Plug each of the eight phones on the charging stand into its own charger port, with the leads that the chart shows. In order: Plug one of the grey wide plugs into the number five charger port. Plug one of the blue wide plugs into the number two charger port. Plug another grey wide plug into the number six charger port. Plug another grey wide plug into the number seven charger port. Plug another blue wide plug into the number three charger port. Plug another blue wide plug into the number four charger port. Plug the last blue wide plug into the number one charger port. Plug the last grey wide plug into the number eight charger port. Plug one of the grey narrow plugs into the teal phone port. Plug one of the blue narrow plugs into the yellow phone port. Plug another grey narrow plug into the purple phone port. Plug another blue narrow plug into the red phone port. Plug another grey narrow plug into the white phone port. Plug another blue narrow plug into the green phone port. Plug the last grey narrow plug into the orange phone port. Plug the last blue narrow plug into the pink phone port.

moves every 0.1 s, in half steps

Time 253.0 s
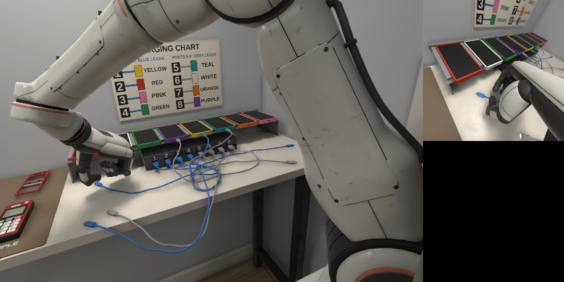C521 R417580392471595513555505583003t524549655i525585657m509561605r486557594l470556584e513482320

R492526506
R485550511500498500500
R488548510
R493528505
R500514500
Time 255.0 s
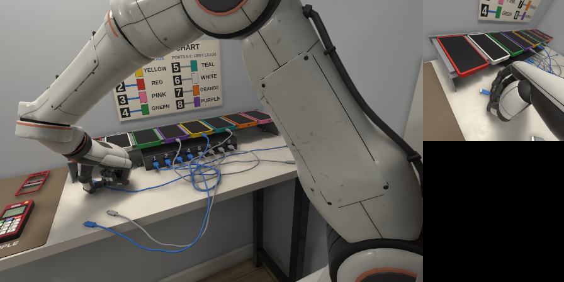C521 R414588394471595513554505584000t525557654i530575656m509561601r486557590l470556581e508485322

R502504500i500482489m500500495r499500496l501501496
R504498499m500500496r500501496
R504490499m500500496r500501496l500501497
R504482499t504518490m500500496r500501496l500501497
R504470499t504515492i503485491m500500496r500501496l500501497
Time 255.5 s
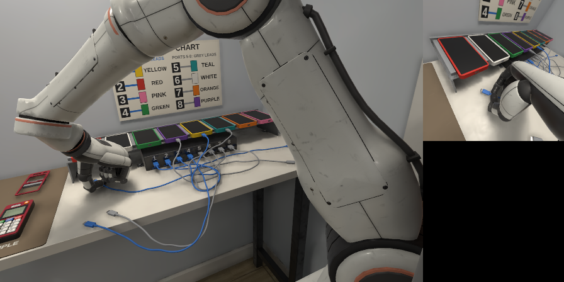C521 R414586394471595513554505584000t523557654i527575657m509561594r486558584l469558576e508484322

R502468498t503510495i502489494m500500496r500501496l500501497
R500480500t503508496i502491495m500501497l500501497
R502494500m500502498r499502498l500501498
hold
R502498498
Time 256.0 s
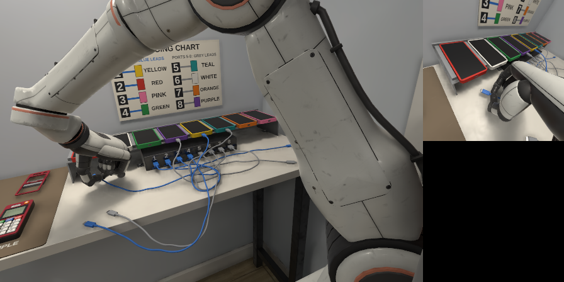C521 R414582394471595513554505584000t523557654i527575657m509563589r486560579l469559572e510484321

R503494497500502500500t502509496m500501499r500502500
R503484488497512497500
R502472480493522494500
R502468474491528494500t502510495i501490494
R500466471489530493500t503512494i502488493
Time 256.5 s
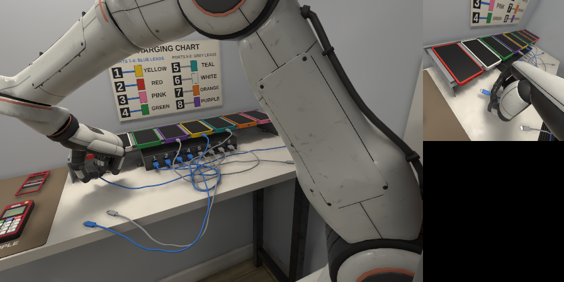C521 R415578391475596513564506577000t523557654i527575657m509564588r486561579l469559572e506485321

R500466473489532493500t503514493i502487492
R499468477489532493500t504515492i503485491
R496472483489532493500t504517490i503483489
R490476488487532495500t504519489i504481488
R481484504488530497500
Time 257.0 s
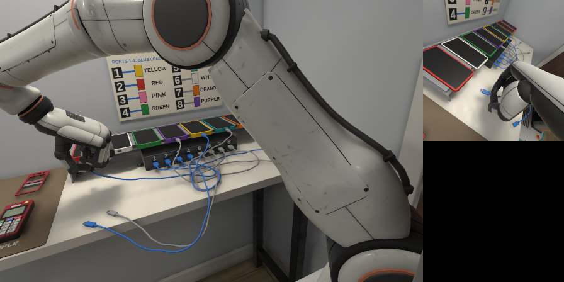C521 R414569385484598510585509551000t523558654i527575657m509564588r486561579l469559572e496493325

R473492519488528497500
R473502527490520498500t504519489
R479504528494512499500
R487502524
R492500517500502502500
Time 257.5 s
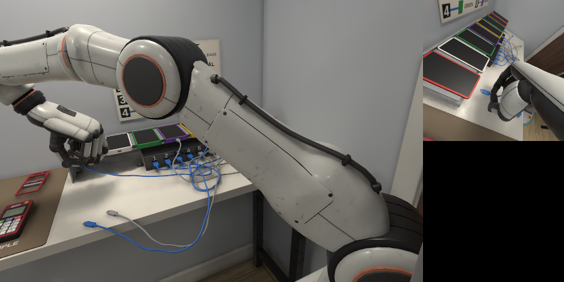C521 R408569391488599505593510536000t523558655i527575657m509564588r486561579l469559572e483508333

R498498510t504518490i503483489
Rt503513493i502487492m500501499r499501499
Rt502509495i501491494r499501498l500501499
Rr500500499
Rm500500501l501500500
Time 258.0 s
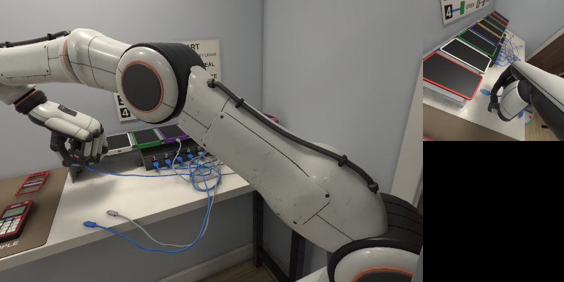C521 R407569392487599505593510536000t523557655i526575657m509565588r485562578l468560571e483509333

R502498500502500500500l501499501
R499494504505500503500
R496490507509500504500
Rt503510495i502490494r499500500
Rt503509496
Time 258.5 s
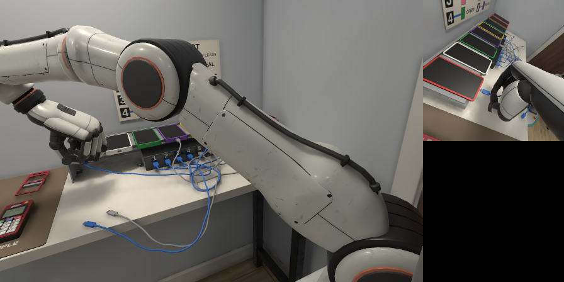C521 R406568394485598510593510536000t523557655i526575657m509565588r486561579l469559571e483508333

hold
hold
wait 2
R504498501
hold
R504498499
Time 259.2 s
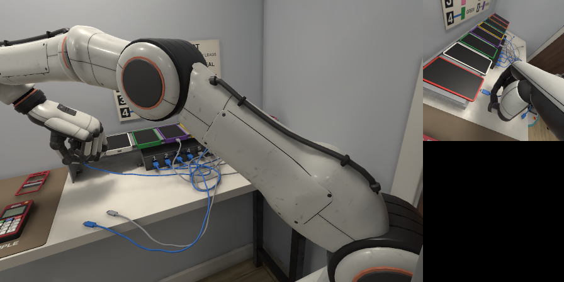C521 R406568394485598510593510536000t523557655i526575657m509565588r485561579l468559572e483508333

hold
hold
hold
R502498502
R501498504500500502500
R501498504
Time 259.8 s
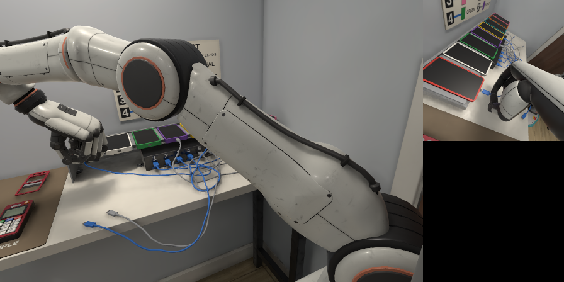C521 R406568394485598510593510536000t523557655i526575657m509565588r485561579l468559572e483508333

R501496504
R501498504
R501498504t503510495
R501496504t503512494i502488493m500499501
Rt504514493i503486492
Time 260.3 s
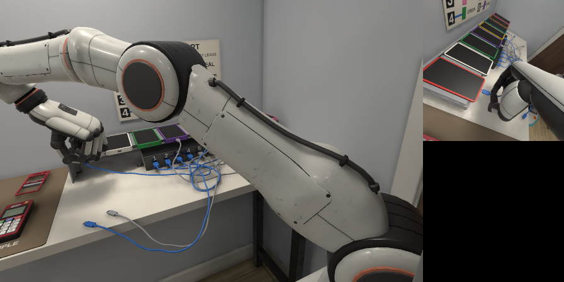C521 R406568395485598509593511536000t523557655i526575657m509564589r485561579l468559572e483508333

Rt504516491i503484490
Rt505518490i504483489
Rt505519489i504481487
R502500502
R502502502
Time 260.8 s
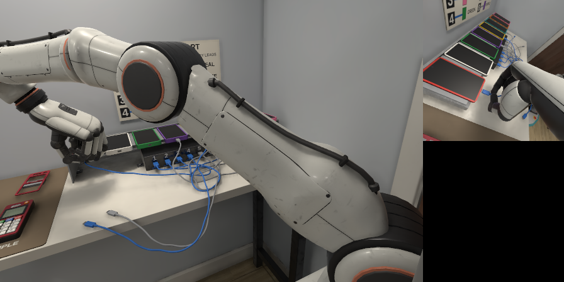C521 R406568395485598510593511536000t522558655i526575657m509564589r485561579l468559572e483509333

R501500504500500502500
R500498508499500506500
R498498510503500497500
R496496509507498485500
R496500507503500495500
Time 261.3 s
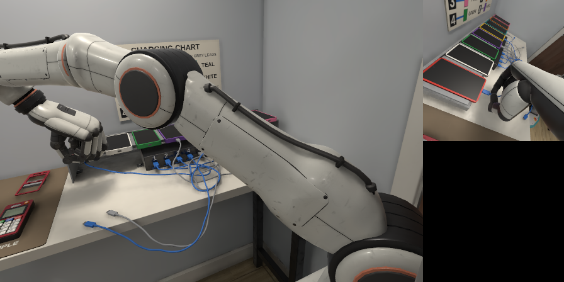C521 R405568396488599511593507537000t523558655i526575657m509564589r485561579l468559572e480512334

R500500508496500507500
R502496511
R500496510500500500500
R498496508502500498500
hold
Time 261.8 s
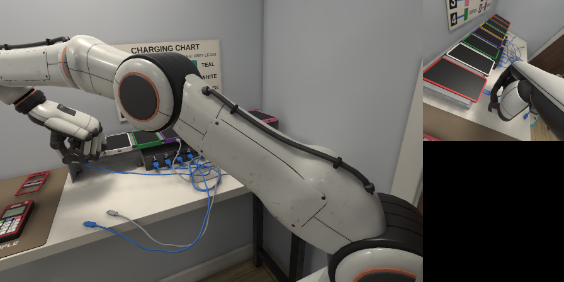C521 R405568396486598510593510536000t522558655i526575658m509564589r485561579l468559572e481512334

hold
hold
R503498505t505517490i504483489m500500501r500500501l501499502
R504498499t504507495i502493494m500497505r500500504l502497504
R503498497t503495499i500505498m499500508r500497510l502496507
R503494497t502491500i499510499m499499509r500497511l501498510
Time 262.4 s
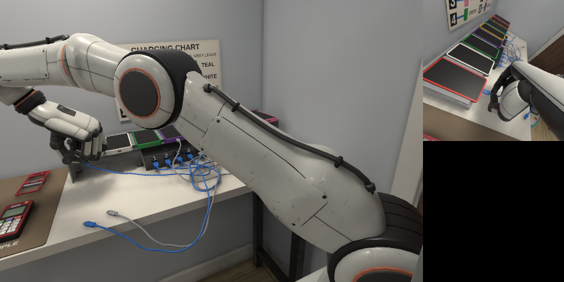C521 R405569396486598510593510536000t523557654i527576656m509562594r485560584l470556576e481511334

R505482497t501490501i498510500m500500506
R508470490t500495501i499506501m500500503r500498504
R513456476500498500500i500501500m500500503r500499502l500500502
R522450464m500500503r500500502
R532462456502490498500i500499500m500500503
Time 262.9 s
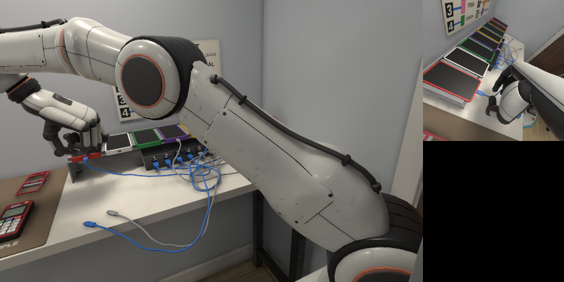C521 R407561393486598510592510537004t525549655i525585656m509562601r486557593l469556584e484506331

R541480456504482499500m500500503
R545488453506480501500m500500503l501500500
R550490450506478501500
R555496449506474501500
R562498444506470501500
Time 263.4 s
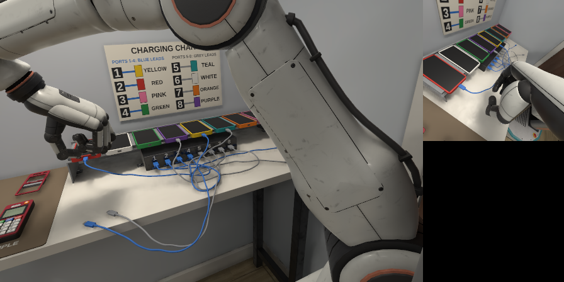C521 R419557379482598512582508556003t525549655i525585656m509561605r486557594l470556585e506485319

R566498441506468501500
R567502439508466502500
R566508441508466502500
R565524447505468503500
R563546455505468503500
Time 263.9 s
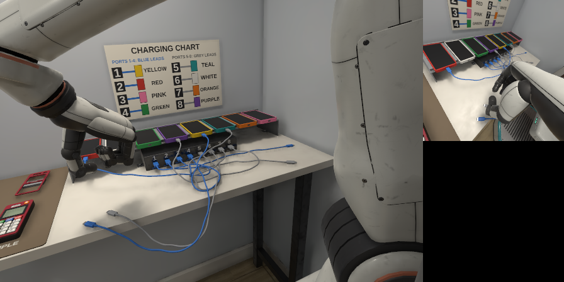C521 R435560363474596512560506580003t525549655i525585656m509561605r486557594l470556585e536474309

R553566467503474503500
R535574483502482502500
R522572495500488500500
R514556501500494500500
R507532504500498500500
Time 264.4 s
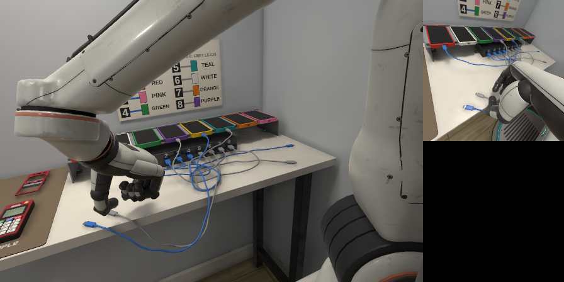C521 R443577358470595510545505589003t525549655i525585656m509561605r486557594l470556585e545473307

R503510503
R502500500
hold
hold
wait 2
R502500502
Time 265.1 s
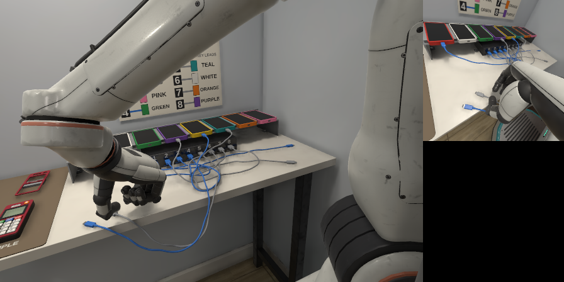C521 R444580358470595510545505589003t525549655i525585656m509561605r486557594l470556585e545473307

hold
hold
R500498500
hold
R500502502
R492524506500498500500
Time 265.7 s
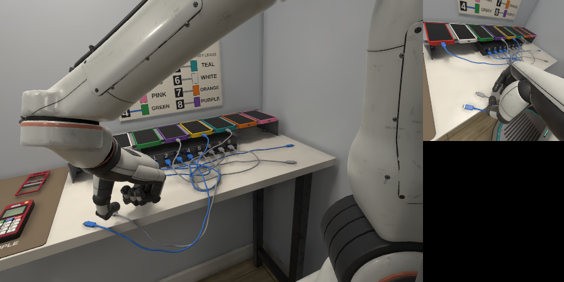C521 R443580358470595510545505589003t525549655i525585656m509561605r486557594l470556585e544473307

R483544511
R484544509
R491528504
R498510502
Rt500502500i500499501
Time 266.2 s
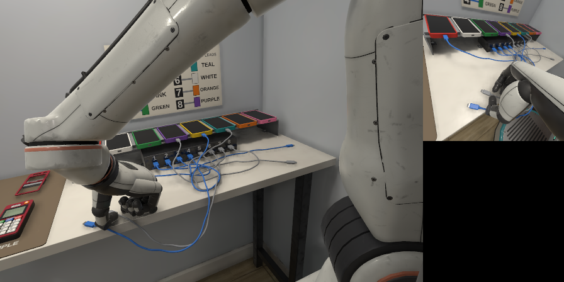C521 R440588360470595510545505589002t525549654i526584655m509561605r486557594l470556585e537474309

Rt500504500i500497501
hold
R502508498t499503500i500497501
Rt499503500i500497501
hold
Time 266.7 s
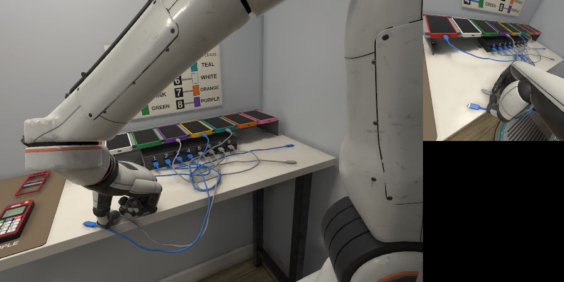C521 R440588360470595510544505589000t525554654i526579655m509561605r486557594l470556585e537474309

Rt500503501i500497502
Rt500501499i500498499m500500499r500500499
Rt501508496i501492496m500500496r500500496l500500497
Rt502515491i503486491m500499495l501500496
R502504500t502516492i503486492m500500495r500500496l501501496
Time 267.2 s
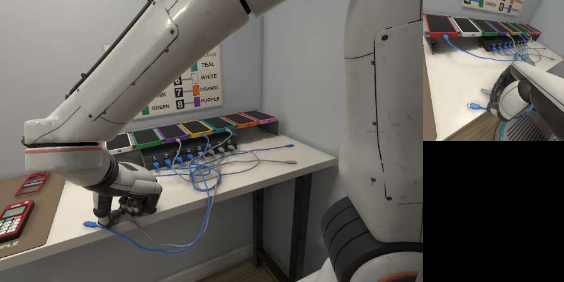C521 R440588360470595510544505589000t525557652i527576654m509561601r486557590l470556581e537474309

R502496500i503486493m500500495r500500496l501501496
R502490500m500500495r500501496
R502482500t502515493i503486493m500500496r500501496l500501497
R502478500t501511495i502490495m500500496r500501496l500501497
R502472500t501507497i501493497m500500496r500501496l500501497
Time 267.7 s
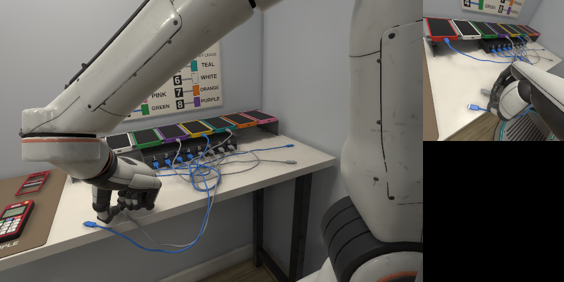C521 R440584360470595509545505589000t525557654i527576656m509561594r486558584l469558576e538474308

R502470500m500500496r500501496l500501497
R502480500m500501497r500501497l500501497
R502494500t501508496m500502498r500502497
Rl500501499
Rm500502499r499502499
R502498502
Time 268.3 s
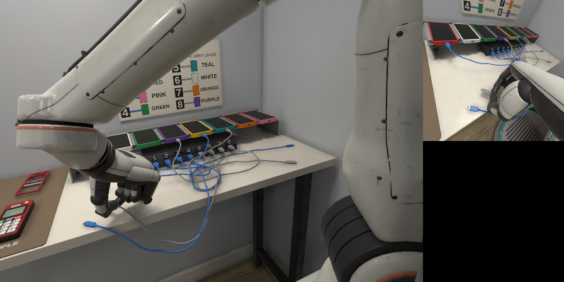C521 R440581360470595509544505589000t525557654i527576656m509564589r486561579l469560572e540473308

R497490514498510498500
R491480529497520495500
R487472540495528493500t501509496i501492496
R486470544495532493500t501511495i501490495
R485470548495534493500t502513494i503488494
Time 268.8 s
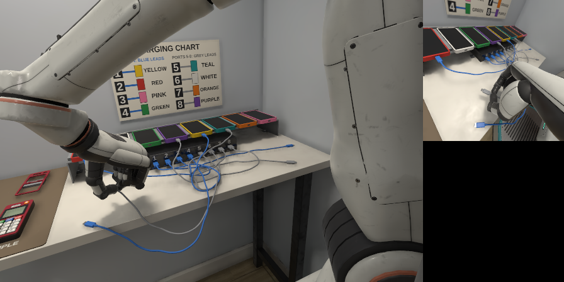C521 R437575369478597512564505577000t524558654i526576656m509564589r485561580l469560572e530475311

R485472550493532494500t502515492i503486492
R484474554493532494500t502517490i503484490
R483476558493532494500t502519489i500481488
R481480565495534495500
R479484573495532495500
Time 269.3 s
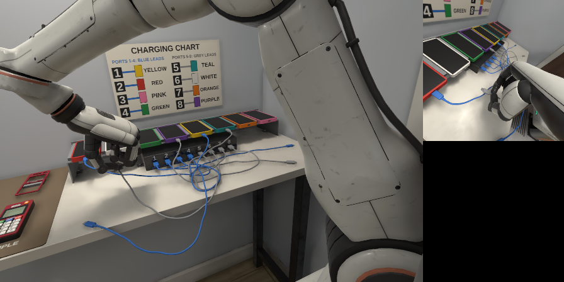C521 R433569385487599511585505553000t523559654i527576657m509564589r485561580l469560572e513482320

R479494573495526497500
R482500570496520499500
R485502556498512500500
R489502541500506500500
R492500527
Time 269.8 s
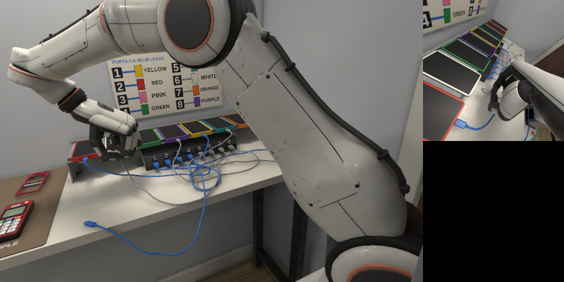C521 R428569400490599509591505540000t523558654i527576657m509564589r485561580l469560572e500492331

R496498520502502500500
R498496508t504517490i503483489
Rt504513493i502487492m500500499r500501499l500500499
Rt503509496i501491495r500501498
Rr500501499
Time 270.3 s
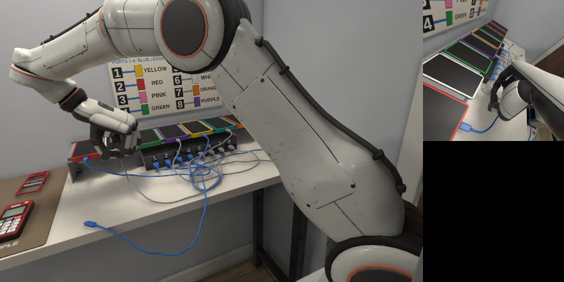C521 R428569402490599510592505540000t523558655i526576657m509564588r486561578l468560571e498493332

Rl501500500
hold
hold
hold
hold
R498496502501500496500
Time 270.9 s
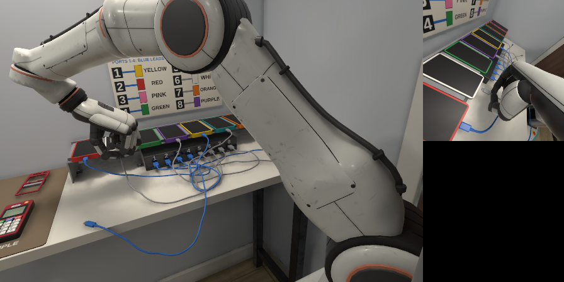C521 R428569402491599510592504540000t522558655i526576657m509564588r486562579l468560571e498493332

R495496505504500493500
R495498505504502493500t503510495i502490494m500500501
R499498506t503509496i502490495
R501498506500500500500t503510495i502490494
R501498504t503509496i502490495
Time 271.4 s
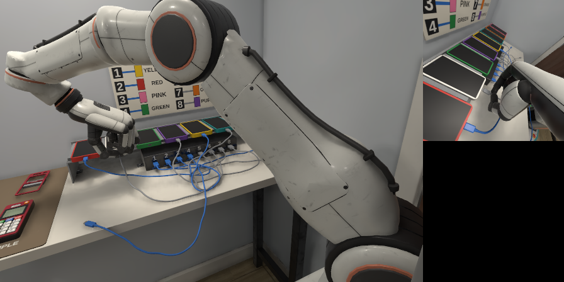C521 R427569404495599511592500540000t522558655i526576657m509564589r486562579l468560571e494497333

R499498504t503509495
Rt503510495i502489494
R501496504t504512493i503487492r500500501
Rt504514492i503486491
Rt504516491i503484490
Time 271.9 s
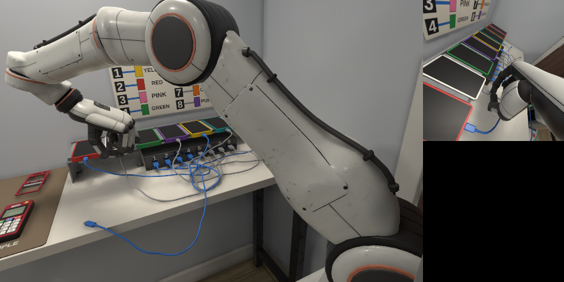C521 R427569404495599511592500539000t524558655i529576658m509564589r486562579l468560572e494497334

Rt503518490i501482488
Rt505520489i503480487
R500498502502500498500
R497498503507498489500
R495498505508498483500
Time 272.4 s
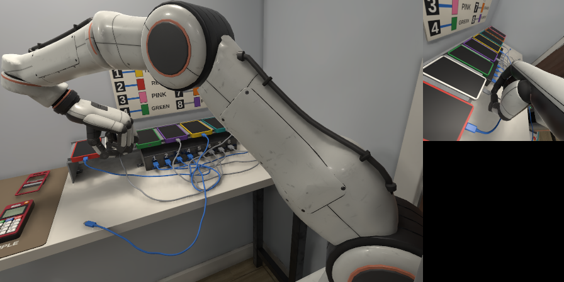C521 R426569404500599514592495540000t522559655i526576658m509564589r486562579l468560572e492499334

R496498507501500496500
R500498510495500511500
R500496510499500506500
R496496507504500493500
R494498507
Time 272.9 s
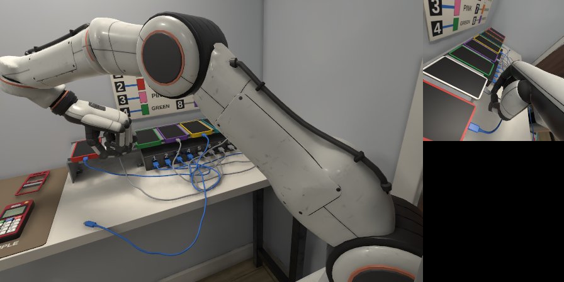C521 R425569405501599514592494539000t522559655i526576658m509564589r486562579l469560572e490501335

R498496510502498502500
hold
hold
hold
R501496504t505517490i504482488m500499501r500499501l501499501
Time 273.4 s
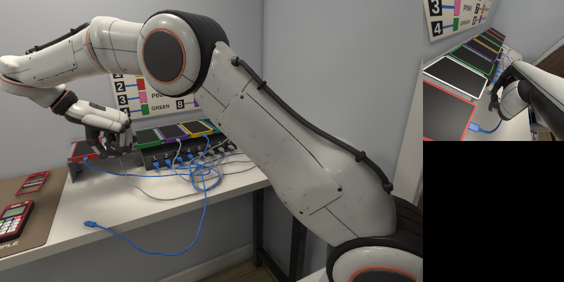C521 R425569405499599514592495539000t522559655i526576658m509564589r486562580l469560572e491501334

R502496498t504507494i502492493m500497505r499500504l501500504
R503498497t503494499i500504497m499500509r500495508l501498506
R503494497t502489501i499508499m499499509r500498507l501497507
R503482495t502489501i499509500l501498505
R507468489t500494500i499505501m500500503r500500503l500500502
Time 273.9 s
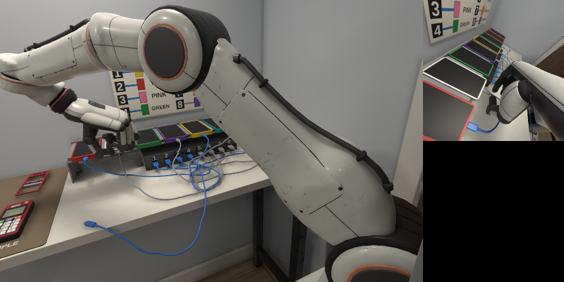C521 R425567405499599514592495540003t525549655i525585656m509562599r486559588l469557580e491500334

R514454472500498500500m500500503r500500503l500500502
R521448451500494500500m500500503r500500503l500500502
R524460430503482503500t500501500i500499500m500500503r500500503l500500502
R523478415505470507500m500500503l501500502
R523490409504464509500m500500503r500499502
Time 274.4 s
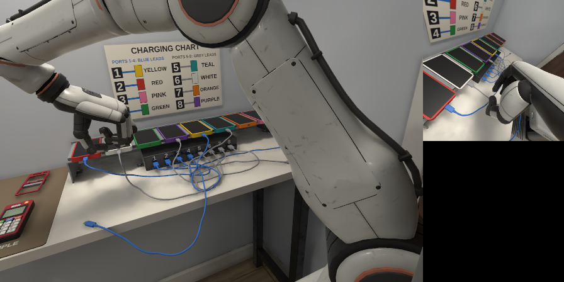C521 R430557388493598516584497555003t525549654i525585657m509561604r486558593l469557583e505487323

R522496413502464509500l501499501
R521498417503464507500l500499501
R521498417502464509500
R518502418502466509500
R518510422500464508500
